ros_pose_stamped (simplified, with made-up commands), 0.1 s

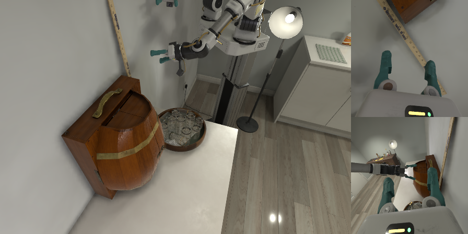R 495 64 756, 58 81 -11, 81 -58 0, 72. L 619 246 598, 73 -59 -35, 61 34 71, 72. Camera 908 997 1035, -33 -62 -71, -90 43 3
right_pose: {position: {x: 0.4946, y: 0.0644, z: 0.7561}, orientation: {x: -0.662, y: -0.339, z: -0.594, w: 0.307}}
right_gripper: {position: 0.0720}
left_pose: {position: {x: 0.6190, y: 0.2463, z: 0.5979}, orientation: {x: 0.572, y: 0.588, z: 0.054, w: 0.569}}
left_gripper: {position: 0.0720}

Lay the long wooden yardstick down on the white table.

right_pose: {position: {x: 0.4943, y: 0.0645, z: 0.7561}, orientation: {x: -0.661, y: -0.340, z: -0.594, w: 0.307}}
left_pose: {position: {x: 0.6451, y: 0.2261, z: 0.5810}, orientation: {x: 0.490, y: 0.671, z: -0.046, w: 0.555}}
